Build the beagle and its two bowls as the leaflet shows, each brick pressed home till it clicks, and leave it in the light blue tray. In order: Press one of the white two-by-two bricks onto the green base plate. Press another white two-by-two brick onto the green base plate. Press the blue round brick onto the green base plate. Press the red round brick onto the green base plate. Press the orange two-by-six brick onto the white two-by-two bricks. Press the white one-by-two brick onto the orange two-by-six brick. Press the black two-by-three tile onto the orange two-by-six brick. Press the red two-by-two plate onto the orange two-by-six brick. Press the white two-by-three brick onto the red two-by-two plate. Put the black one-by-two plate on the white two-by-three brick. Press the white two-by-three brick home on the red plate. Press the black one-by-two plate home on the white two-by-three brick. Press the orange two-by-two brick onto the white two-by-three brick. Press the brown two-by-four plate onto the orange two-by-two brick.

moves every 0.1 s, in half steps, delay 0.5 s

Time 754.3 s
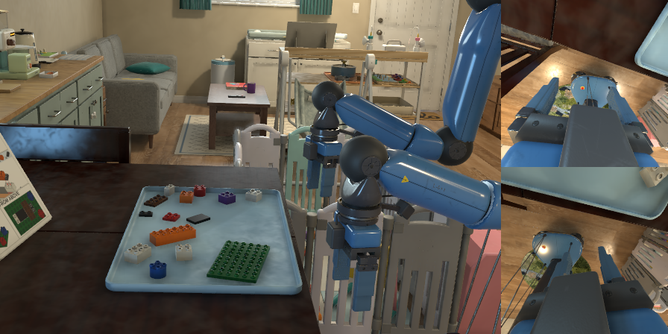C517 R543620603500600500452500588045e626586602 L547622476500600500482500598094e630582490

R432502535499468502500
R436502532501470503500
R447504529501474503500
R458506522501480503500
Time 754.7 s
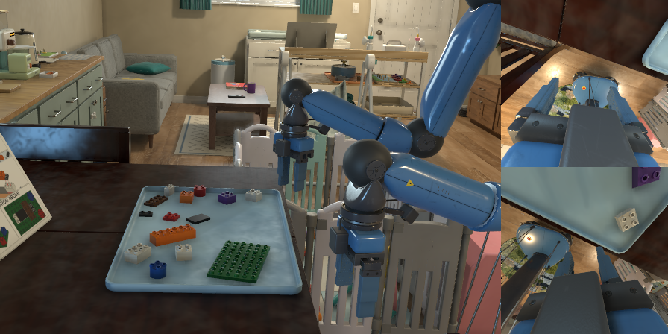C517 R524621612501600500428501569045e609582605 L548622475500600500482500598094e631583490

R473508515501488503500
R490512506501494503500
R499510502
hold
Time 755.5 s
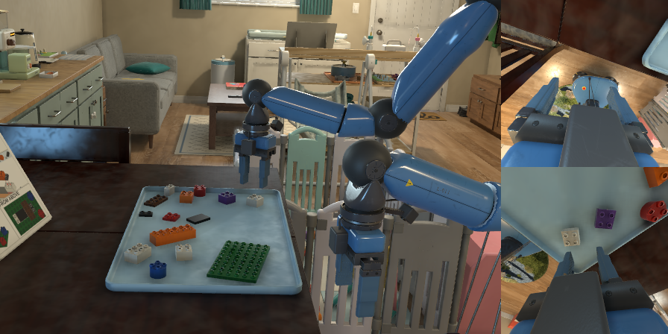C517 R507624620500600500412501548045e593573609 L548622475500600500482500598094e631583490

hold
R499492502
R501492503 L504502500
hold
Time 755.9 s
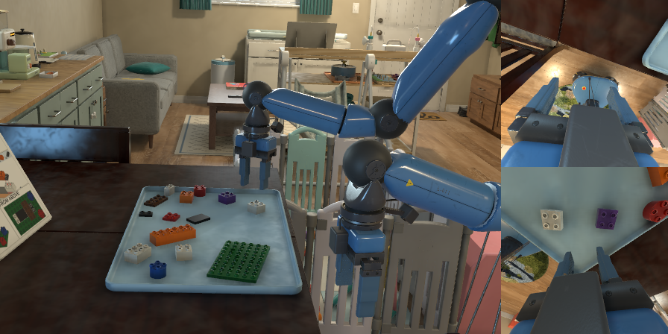C517 R508625620500600500413501548045e593573609 L548622475500600500482500598094e631583490

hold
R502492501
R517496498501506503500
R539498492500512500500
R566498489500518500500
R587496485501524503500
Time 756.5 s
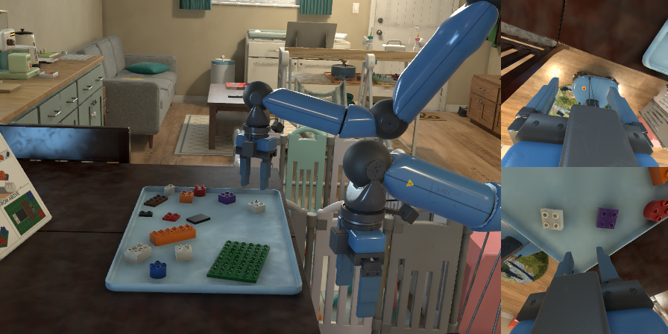C517 R508625620500600500413501548045e593573609 L548622475500600500482500598094e631583490

R601498484500528500500 L506500501
R607500482500530500500
R609500482500530500500
R609502482498530499500
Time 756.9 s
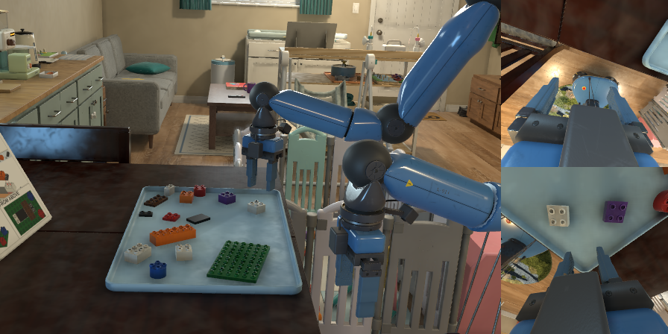C517 R516625619500600500417500556045e601578608 L548623475500600500482500598094e631583490

R608502481499530497500
R608502481499530497500
R609502482498530499500
R609502482500530500500
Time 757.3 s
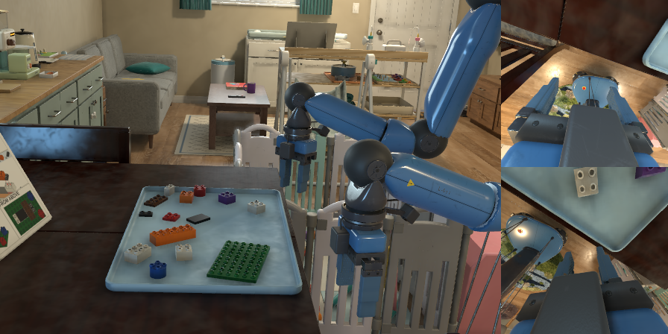C517 R541623614499600500433499574045e622586604 L548622475500600500482500598094e631583490

R604502483500530500500
R597502486498528499500
R582504489499522497500
R562504492501516498500
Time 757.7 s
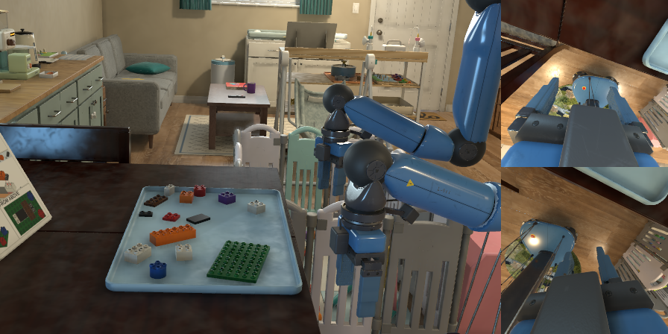C517 R561623610499600500449500586045e644588601 L548622475500600500482500598094e631583490

R542504494500512500500
R527504497
R516504500498502499500
hold
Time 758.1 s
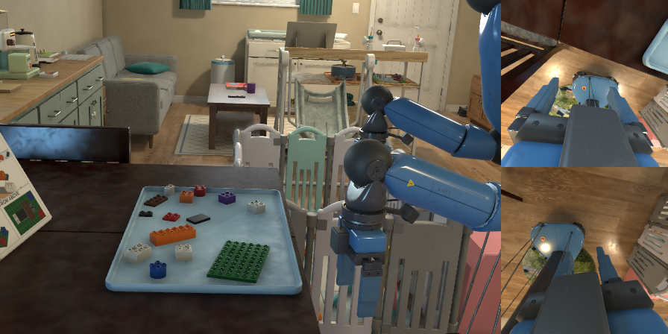C517 R583622606500600501469499595045e665585599 L548622475500600500482500598094e631583490

hold
hold
hold
hold
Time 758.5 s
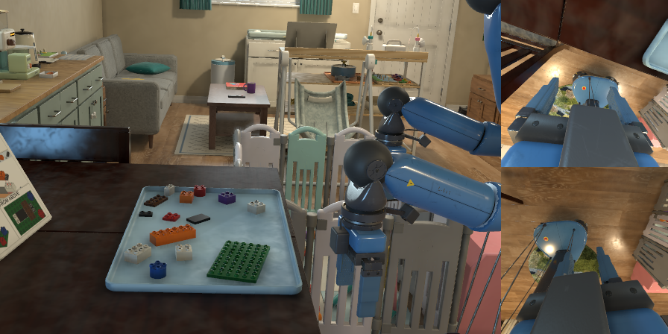C517 R588622605500600500474500596045e672583598 L548622475500600500482500598094e631583490

R505506503
R507508504
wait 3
B502498503
B506492509
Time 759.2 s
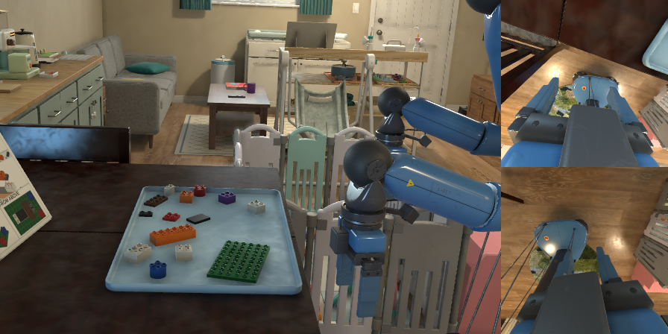C517 R588623605500600500474500596045e672582598 L548622475500600500482500598094e631583490

R502504504 B511485517
B517478526
B522471533
B527466539
B530462545
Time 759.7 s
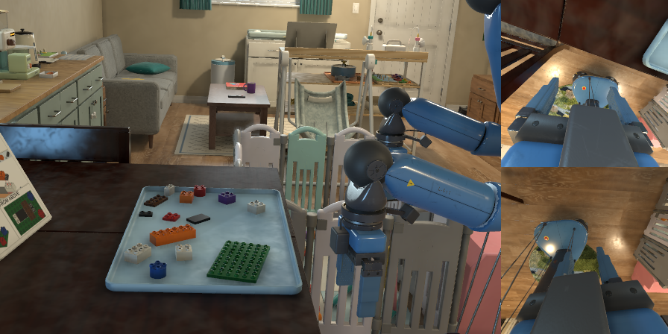C517 R587623605500600500473500596045e670582599 L548622474500600500482500598094e630583491

B533459549
B535457552
B537456554
B537456554
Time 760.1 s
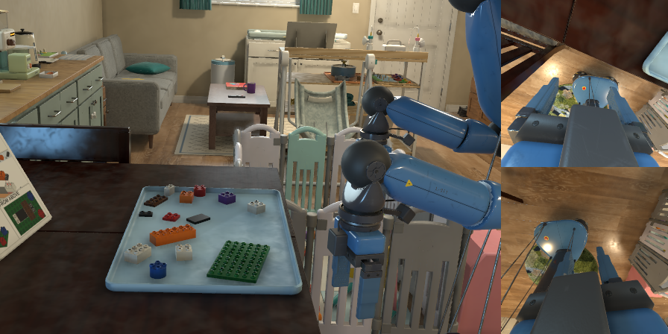C517 R570623607500600500463500593045e654582609 L545622473500600500472500596094e625583497

B535456552
B531459549
B530463545
B528466541
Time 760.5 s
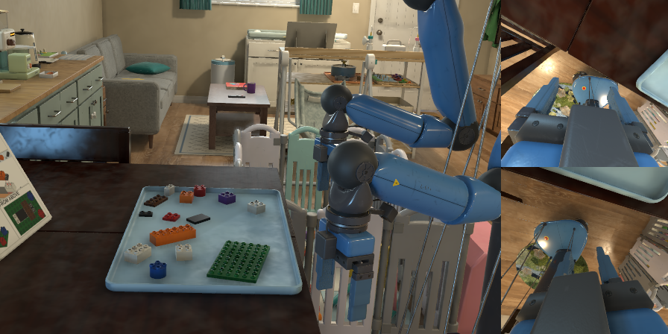C517 R547623606500600500451500587045e627582621 L540622470500600500459500591094e615583506

B525471535
B520477528
B513483520
B506490512
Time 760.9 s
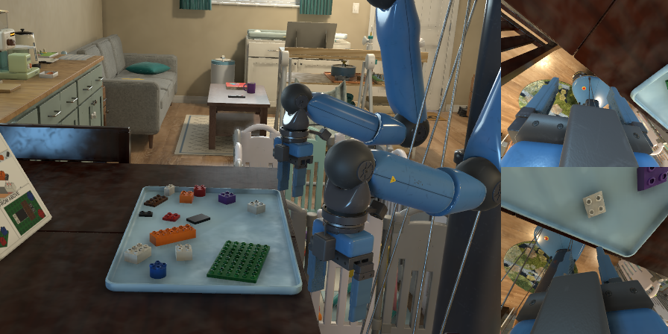C517 R522622604499600499436500577045e593584627 L539620468499600499444500583094e601581510

hold
hold
hold
hold
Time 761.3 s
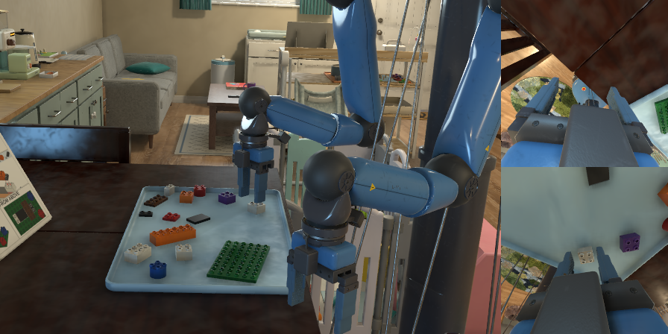C517 R503624595501600500430500571045e575585628 L531624461501600501437500577094e593580512

L495502497
hold
hold
hold
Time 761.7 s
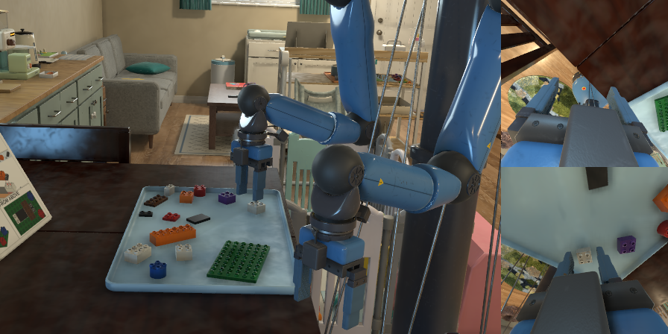C517 R505623596500600500429500571045e574584629 L535622463500600500436500577094e594580513

hold
hold
R507502504
R516504512
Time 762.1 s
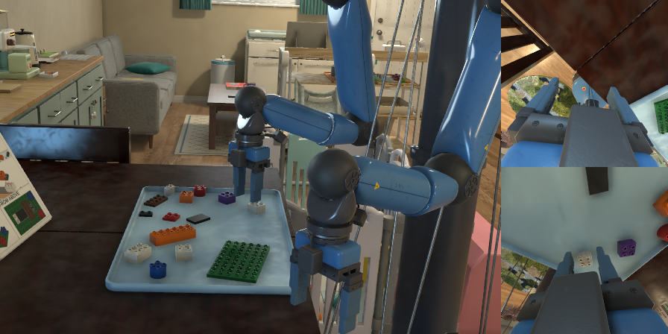C517 R504623596500600500429500571045e574585628 L533623462500600500436500577094e594580512

R522506517
R524506518
R518504513
R510502506
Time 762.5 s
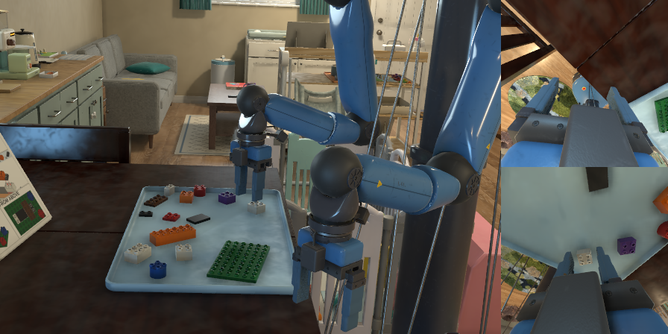C517 R504623596500600500429500571045e575584629 L534623462500600500436500577094e594580512

R503502502
hold
hold
hold
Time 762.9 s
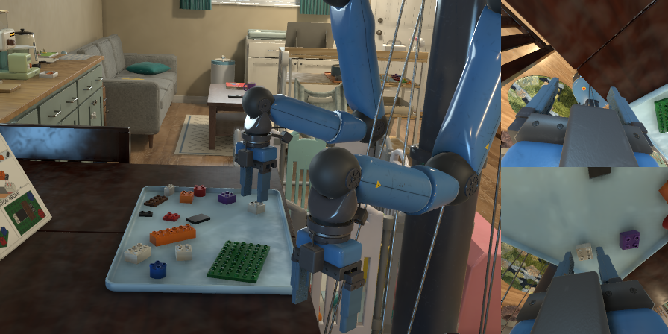C517 R509625599500600500429500571045e581582631 L534623462500600500436500577094e594580512

hold
hold
hold
R499496497
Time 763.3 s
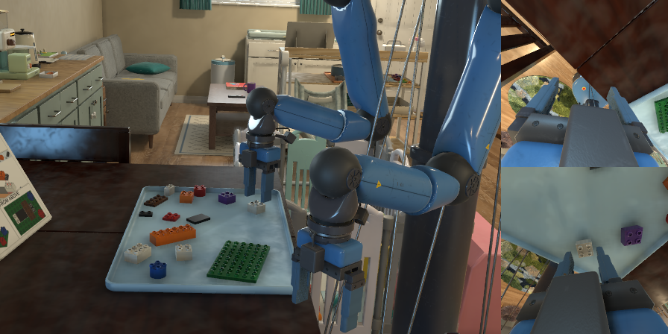C517 R510625600500600500429500571045e582582631 L534623462500600500436500577094e594580512

R498496496
hold
hold
hold
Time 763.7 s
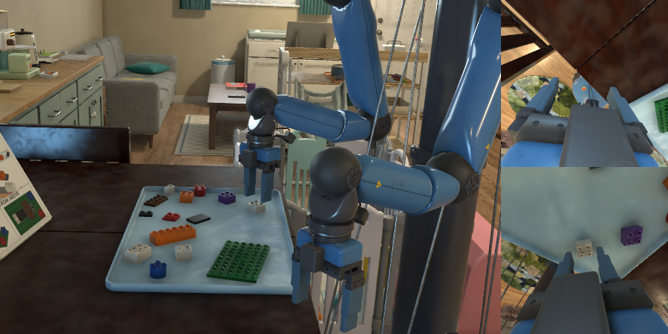C517 R510625600500600500429500571045e582582631 L534623462500600500436500577094e594580512

R499510502500498500500
R499522502
R499526502
R500524500
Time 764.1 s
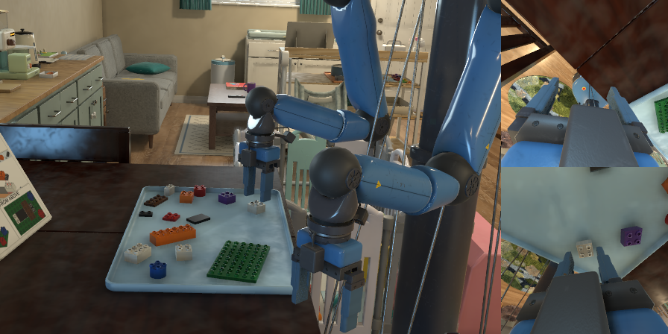C517 R509625599500600500429500571045e581582631 L534623462500600500436500577094e594580512

R500518500
R500510500
hold
R500500500
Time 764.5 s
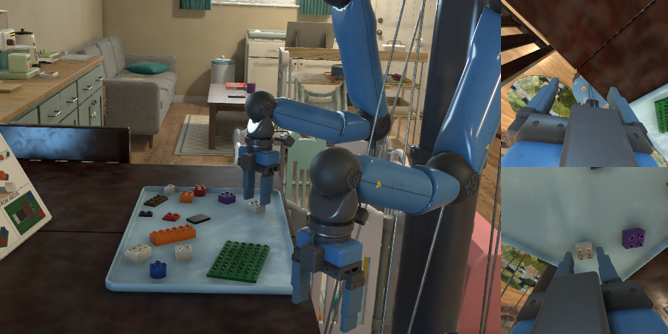C517 R509628600500600500429500570045e582582631 L534623462500600500436500577094e594580512

R500500500500500500473
hold
hold
hold
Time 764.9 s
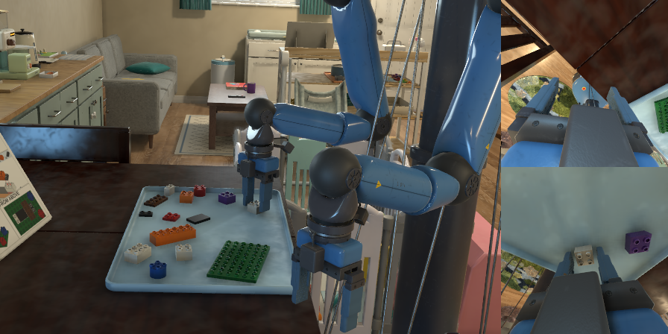C517 R509631599500600500429500570045e582582631 L534623462500600500436500577094e594580512

hold
hold
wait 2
R499488490500498500500
R498480476500494500500
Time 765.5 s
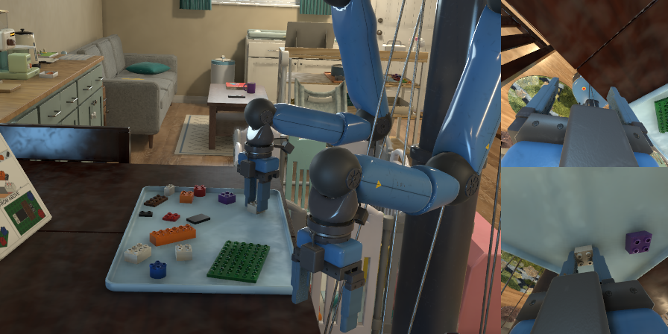C517 R509631599500600500429500570031e582582631 L534623462500600500436500577094e594580512

R495482449500486500500
R492488424500478500500
R490492409500474500500
R488492404498472499500
R488492399498472499500
R490490400498472499500
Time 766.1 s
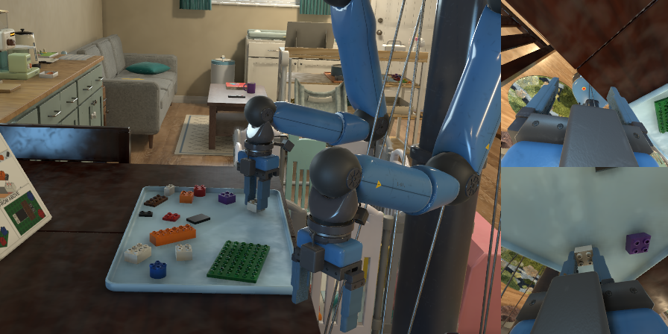C517 R509629596500600500426500568031e577583632 L534623462500600500436500577094e594580512

R490490400498472499500
R489492402500472500500
R490492409500474500500
R492494417498478499500
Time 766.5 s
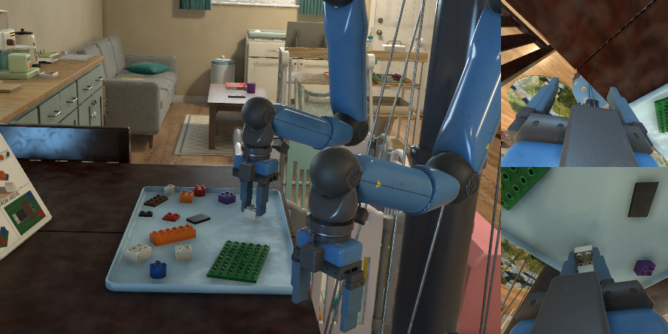C517 R506627576500600501414499552031e561587627 L534623462500600500436500577094e594580512

R492500433498482499500
R494508450498486499500
R497512473500492500500
R500512491
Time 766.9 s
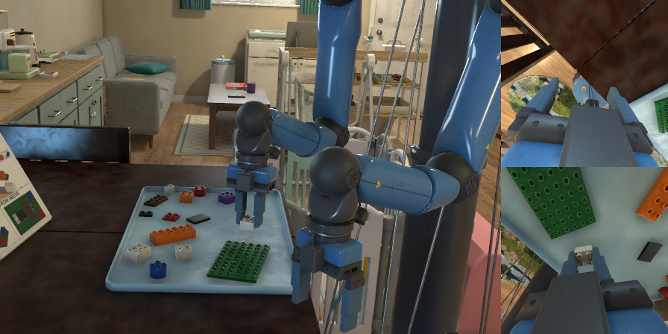C517 R504625554500600501405499533031e549588614 L534623462500600500436500577094e594580512

R500508500
hold
hold
hold
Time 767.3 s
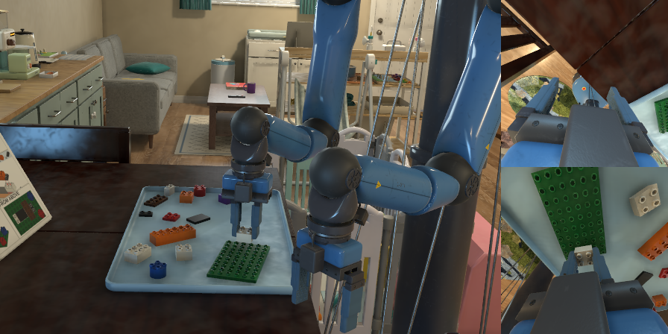C517 R503626540500600500402500520031e544586605 L534623462500600500436500577094e594580512

hold
R502502501
R502506501500498500500
R502506501
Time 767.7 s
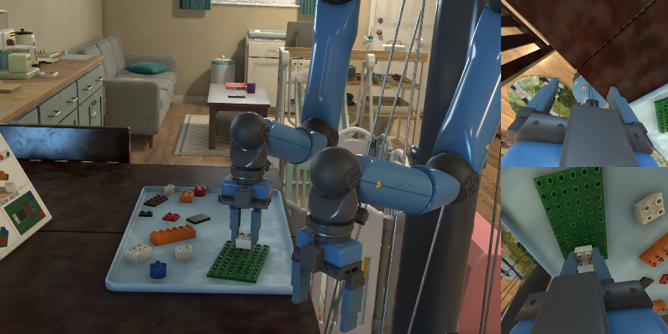C517 R502627540500600501402500520031e544586605 L534623462500600500436500577094e594580512

R502504501
hold
R500504500
R500506500
hold
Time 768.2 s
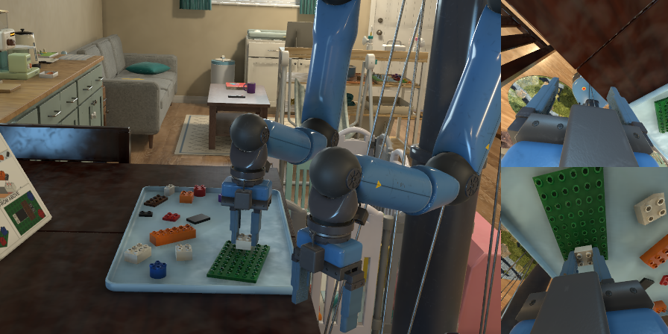C517 R503628540500600501402500519031e544587606 L534623462500600500436500577094e594580512

R500504500
hold
hold
R500510500
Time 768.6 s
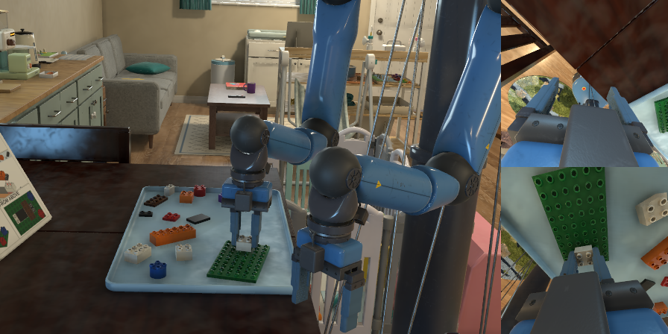C517 R503629540500600501402500519031e544587606 L534623462500600500436500577094e594580512

R500514500
R500516500
R500516500
R500518500500500500500
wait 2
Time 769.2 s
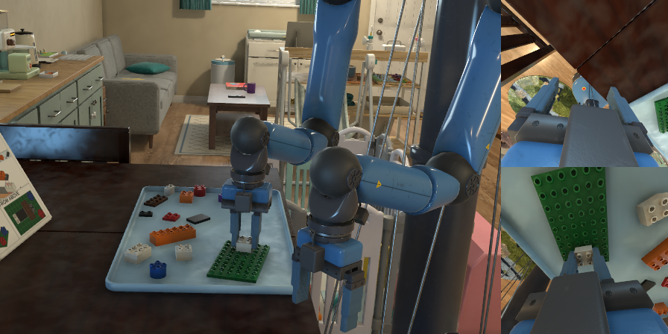C517 R503630540500600501402500519031e544587606 L534623462500600500436500577094e594580512

R502508501
R502502501500500500514
R502500501
hold
hold
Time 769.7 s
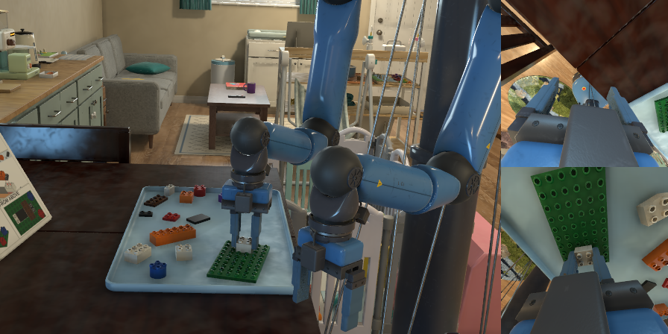C517 R503630540500600500402500519031e544587606 L534622462500600500436500577094e594580512

R500498500
hold
hold
hold
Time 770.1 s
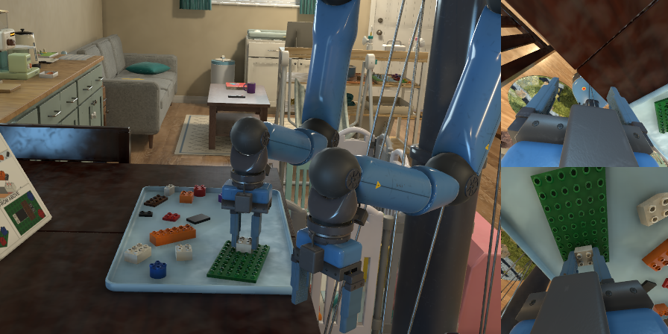C517 R503630540500600500402500519044e545587606 L534623462500600500436500577094e594581512

hold
R500484500
R496468500500498500500
R472460493500490500500
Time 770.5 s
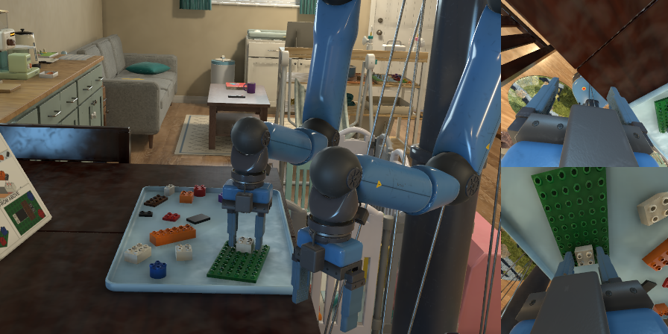C517 R503630540500600500402500519045e545587606 L534623462500600500436500577094e594580512

R446462486500482500500
R422476479500476500500
R410494476500470500500
R413504478500470500500
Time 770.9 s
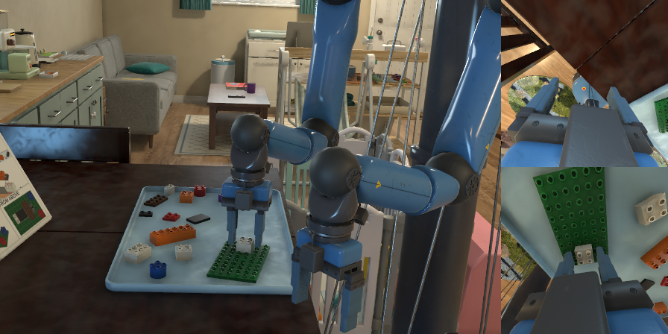C517 R502625540500600500402500517045e544587605 L534623462500600500436500577094e594580512

R422506479502474501500
R440510484502480501500
R456516489499484502500
R478518494
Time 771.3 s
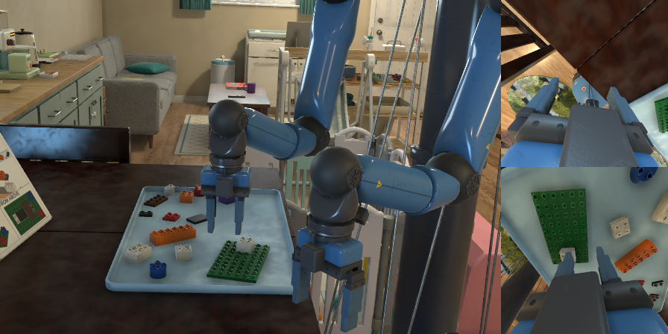C517 R487621536500600500400500501045e535583596 L534623462500600500436500577094e594580512

R492514498
hold
R502502501500500500500
hold
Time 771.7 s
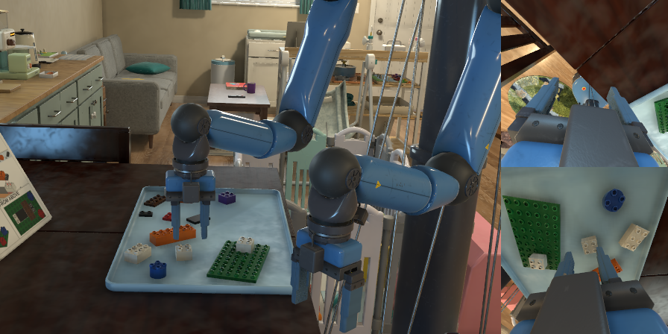C517 R472624532500600500401500483045e526579590 L534623462500600500436500577094e594580512

hold
R500500500
hold
hold
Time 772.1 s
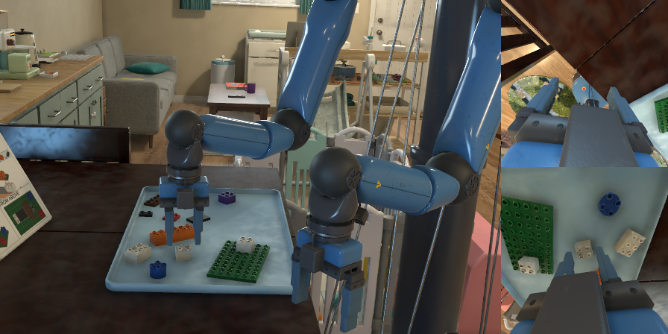C517 R472626532500600500401500483045e526579590 L534623462500600500436500577094e594580512

R500510500500496500500
R500520500500494500500
R500522500
R502520501
R502514501
R500506500
R500502500
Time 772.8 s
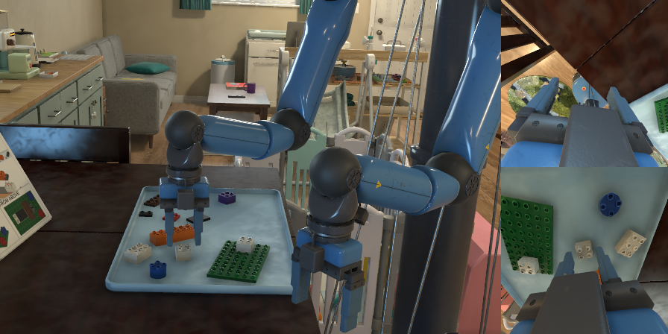C517 R472628532500600500402500481045e526579590 L534623462500600500436500577094e594580512

hold
R500500500500500500474
hold
hold
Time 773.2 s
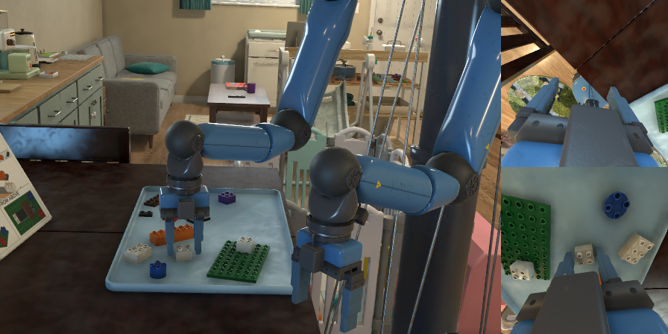C517 R472631532500600500402500481045e526579590 L534623462500600500436500577094e594580512

hold
hold
hold
hold
hold
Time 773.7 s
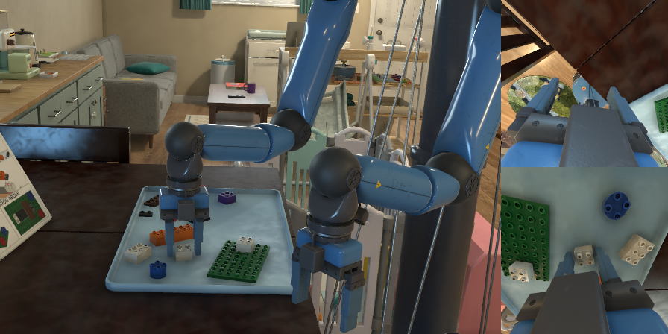C517 R472632532500600500402500481031e526579590 L534623462500600500436500577094e594580512

R503486499
R510474499500504500500
R534472492500514500500
R557478484500522500500
R573484481500528500500
R578492480500530500500
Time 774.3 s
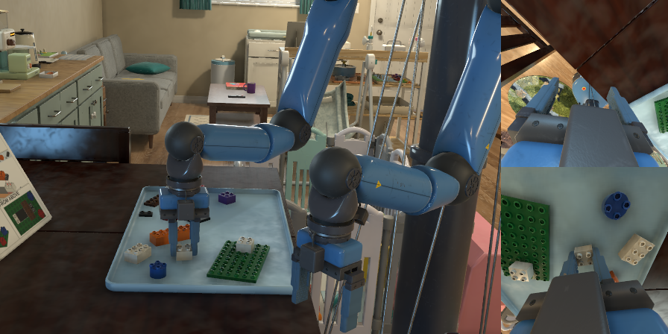C517 R472630532500600500402500481031e526579590 L534623462500600500436500577094e594580512

R574496480500528500500
R563500483501526498500
R549506486499520497500
R537512491498514499500
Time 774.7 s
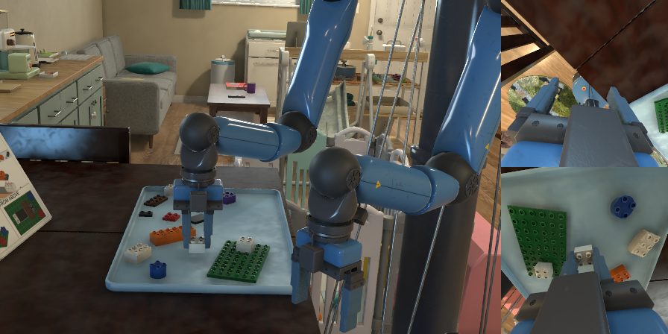C517 R483626529500600500400500496031e531581591 L534623462500600500436500577094e594580512

R521514496500508500500
R507512499
R501508498
hold
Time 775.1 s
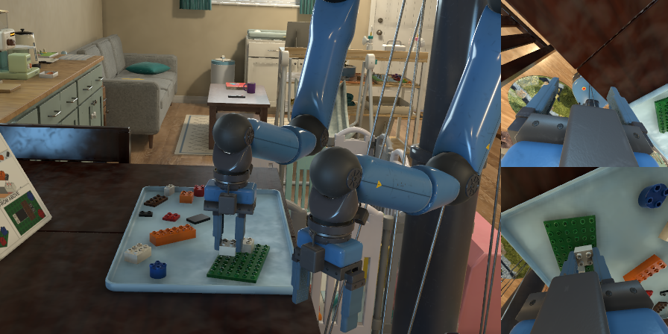C517 R498626525500600500401500517031e537583592 L534623462500600500436500577094e594580512

hold
hold
hold
R501502503
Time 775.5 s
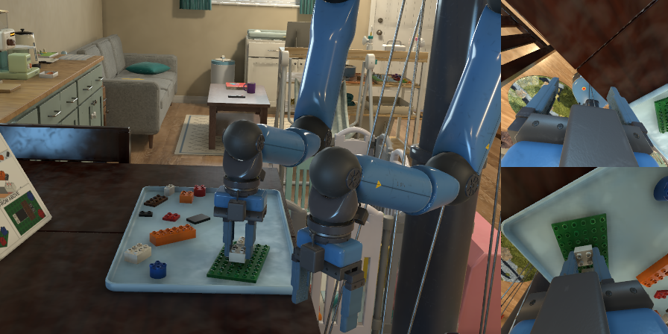C517 R500628524500600500402500519031e538583593 L534623462500600500436500577094e594580512

R501504503500502500500
hold
R500504500
R500506500
R502506501
hold
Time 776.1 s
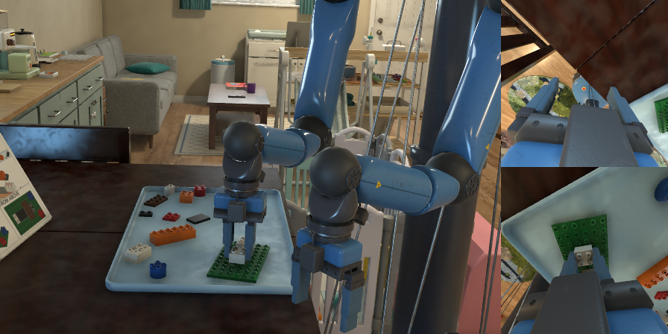C517 R500629524500600500402500519031e538583593 L534623462500600500436500577094e594580512

hold
R501504503
R501500503
hold
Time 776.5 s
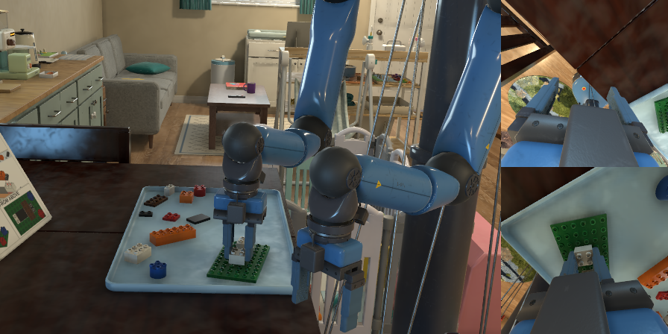C517 R500629524500600500402500520031e538583593 L534622462500600500436500577094e594580512

hold
hold
R500502500
R500504500
R500504500
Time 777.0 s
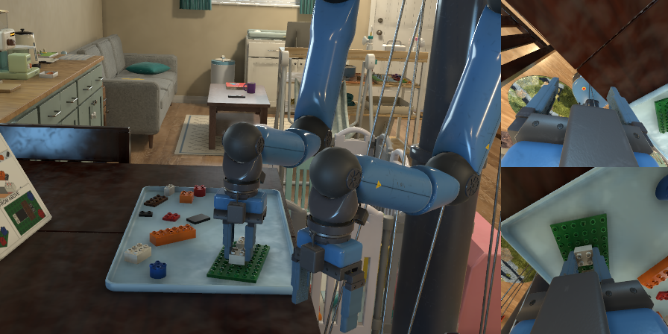C517 R500629525500600500402500520031e538583593 L534623462500600500436500577094e594580512

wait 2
R500510500
R500516500
R500516500
R500516500
R500518500
hold
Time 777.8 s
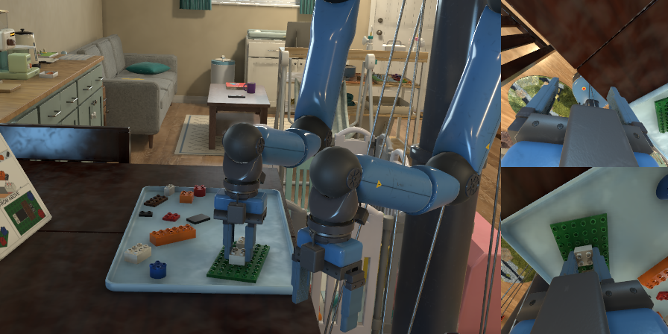C517 R500630525500600500402500520031e538583593 L534623462500600500436500577094e594580512

hold
R500510500
R502502501500500500514
R502500501
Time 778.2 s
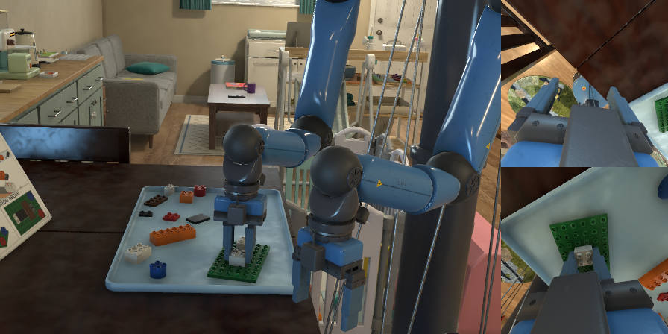C517 R500630525500600500402500520031e538583593 L534622462500600500436500577094e594580512

hold
hold
hold
hold
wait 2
